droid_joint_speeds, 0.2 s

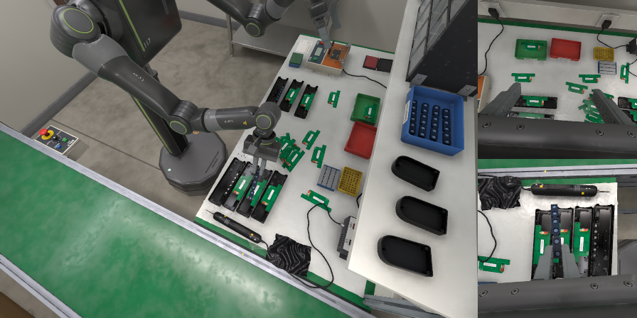R joints 44 1 67 -18 -110 88, 635 -240 958, 5 -37 -93, -100 -8 -2, 13. L joints 55 15 89 14 -110 12, 698 227 1179, 53 0 -85, 0 -100 0, 110. Torso joints 812. Camera 754 -542 1623, -26 41 -87, 90 44 -6

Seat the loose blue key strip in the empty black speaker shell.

[-0.59, -0.16, 0.62, -0.04, -0.09, 0.16, 1.00, 0.00, 0.00, 0.00, 0.00, 0.00, 0.00, 0.00, 0.000]
